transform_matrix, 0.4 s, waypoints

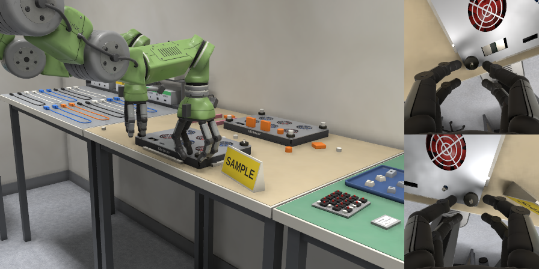R 444 -136 41, -2 -2 -100, 25 -97 2, 43, tips 19 -32 146, 18 27 146, -18 25 146, -18 -25 147. L 448 144 47, 0 2 -100, -44 -90 -2, 34, tips 18 25 147, 18 -25 146, -18 -27 147, -18 27 146. Base. Camera -273 -943 382, 65 71 -26, 74 -67 1
right matrix: 0.967 0.253 -0.020 0.444 0.253 -0.967 -0.021 -0.136 -0.024 0.015 -1.000 0.041; gripper: 0.043; thumb: 0.019 -0.032 0.146; index: 0.018 0.027 0.146; middle: -0.018 0.025 0.146; ring: -0.018 -0.025 0.147
left matrix: 0.900 -0.436 -0.004 0.448 -0.435 -0.900 0.024 0.144 -0.014 -0.019 -1.000 0.047; gripper: 0.034; thumb: 0.018 0.025 0.147; index: 0.018 -0.025 0.146; middle: -0.018 -0.027 0.147; ring: -0.018 0.027 0.146
base: 0.000 0.000 0.000

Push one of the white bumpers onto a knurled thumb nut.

right matrix: 0.872 0.489 -0.021 0.459 0.489 -0.872 -0.029 -0.145 -0.033 0.015 -0.999 0.085; gripper: 0.038; thumb: 0.018 -0.028 0.147; index: 0.018 0.025 0.146; middle: -0.018 0.025 0.147; ring: -0.018 -0.026 0.147
left matrix: 0.980 -0.199 -0.007 0.449 -0.199 -0.980 0.030 0.153 -0.012 -0.028 -1.000 0.077; thumb: 0.019 0.026 0.146; middle: -0.018 -0.026 0.147; ring: -0.018 0.026 0.146
